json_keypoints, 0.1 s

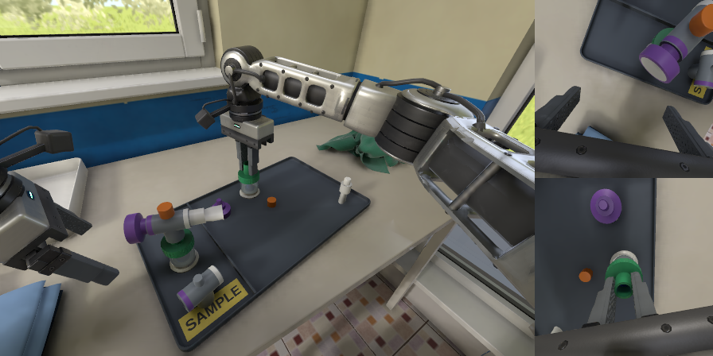R 545 -89 841, 0 1 -100, 84 55 0, 21. L 377 171 851, 19 -29 -94, -84 -54 0, 110. Base. Head -15 36. Camera 125 -22 1117, 78 -21 -59, -26 -97 0
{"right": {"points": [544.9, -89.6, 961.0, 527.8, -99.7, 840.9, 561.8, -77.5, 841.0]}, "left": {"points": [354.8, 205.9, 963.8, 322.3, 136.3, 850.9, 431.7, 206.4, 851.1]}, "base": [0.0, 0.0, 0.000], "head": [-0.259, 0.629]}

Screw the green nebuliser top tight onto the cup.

{"right": {"points": [544.9, -89.6, 953.9, 536.3, -94.1, 833.9, 553.3, -83.0, 834.0]}, "left": {"points": [354.8, 205.9, 964.0, 322.3, 136.3, 851.1, 431.8, 206.4, 851.3]}, "base": [-0.2, 0.0, 0.000]}
